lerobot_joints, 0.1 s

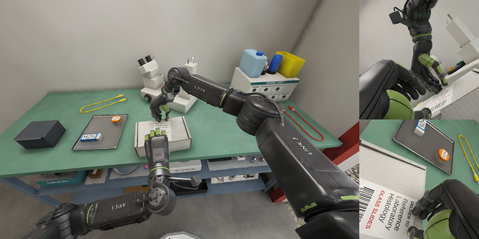R joints 86 8 -81 54 -83 70 147, 581 22 88, -4 -14 -99, 24 96 -15, 18, tips 15 30 124, 21 63 125, 4 64 126, -13 64 122, -28 66 109. L joints 34 20 -77 125 -53 -92 71, 447 25 100, 82 5 -58, -58 -3 -82, 21, tips 15 -28 124, 21 -65 125, 4 -65 125, -12 -66 122, -28 -67 109. Torso joints 321. Base. Camera 103 -9 516, 73 -8 -67, -10 -99 0
{"right_j1.pos": 85.7, "right_j2.pos": 8.5, "right_j3.pos": -81.1, "right_j4.pos": 54.0, "right_j5.pos": -83.0, "right_j6.pos": 69.8, "right_j7.pos": 146.7, "right_grip.pos": 19, "right_thumb_x.pos": 15.0, "right_thumb_y.pos": 30.0, "right_thumb_z.pos": 123.9, "right_index_x.pos": 21.0, "right_index_y.pos": 62.7, "right_index_z.pos": 125.5, "right_middle_x.pos": 4.0, "right_middle_y.pos": 64.0, "right_middle_z.pos": 125.6, "right_ring_x.pos": -12.5, "right_ring_y.pos": 64.0, "right_ring_z.pos": 121.9, "right_little_x.pos": -27.7, "right_little_y.pos": 66.3, "right_little_z.pos": 109.4, "left_j1.pos": 33.8, "left_j2.pos": 19.9, "left_j3.pos": -77.2, "left_j4.pos": 124.8, "left_j5.pos": -53.1, "left_j6.pos": -92.4, "left_j7.pos": 70.7, "left_grip.pos": 22, "left_thumb_x.pos": 14.9, "left_thumb_y.pos": -28.5, "left_thumb_z.pos": 124.3, "left_index_x.pos": 21.1, "left_index_y.pos": -64.7, "left_index_z.pos": 125.3, "left_middle_x.pos": 4.1, "left_middle_y.pos": -64.9, "left_middle_z.pos": 125.2, "left_ring_x.pos": -12.3, "left_ring_y.pos": -65.6, "left_ring_z.pos": 122.0, "left_little_x.pos": -27.8, "left_little_y.pos": -67.1, "left_little_z.pos": 109.2, "t1.pos": 320.9, "forward.pos": 0.0, "left.pos": 0.0, "turn_left.pos": 0.0}

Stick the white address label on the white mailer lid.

{"right_j1.pos": 85.3, "right_j2.pos": 8.2, "right_j3.pos": -81.4, "right_j4.pos": 53.5, "right_j5.pos": -83.2, "right_j6.pos": 69.8, "right_j7.pos": 146.5, "right_grip.pos": 25, "right_thumb_x.pos": 15.1, "right_thumb_y.pos": 29.8, "right_thumb_z.pos": 123.9, "right_index_x.pos": 20.9, "right_index_y.pos": 72.5, "right_index_z.pos": 127.7, "right_middle_x.pos": 3.9, "right_middle_y.pos": 67.0, "right_middle_z.pos": 127.0, "right_ring_x.pos": -12.6, "right_ring_y.pos": 64.0, "right_ring_z.pos": 121.9, "right_little_x.pos": -27.6, "right_little_y.pos": 66.1, "right_little_z.pos": 109.4, "left_j1.pos": 33.8, "left_j2.pos": 19.9, "left_j3.pos": -77.1, "left_j4.pos": 124.8, "left_j5.pos": -53.0, "left_j6.pos": -92.4, "left_j7.pos": 70.7, "left_grip.pos": 22, "left_thumb_x.pos": 14.7, "left_thumb_y.pos": -27.8, "left_thumb_z.pos": 124.3, "left_index_x.pos": 21.0, "left_index_y.pos": -63.9, "left_index_z.pos": 125.2, "left_middle_x.pos": 3.9, "left_middle_y.pos": -65.1, "left_middle_z.pos": 125.2, "left_ring_x.pos": -12.2, "left_ring_y.pos": -65.7, "left_ring_z.pos": 122.0, "left_little_x.pos": -27.9, "left_little_y.pos": -66.7, "left_little_z.pos": 109.2, "t1.pos": 320.7, "forward.pos": 0.0, "left.pos": 0.0, "turn_left.pos": 0.0}
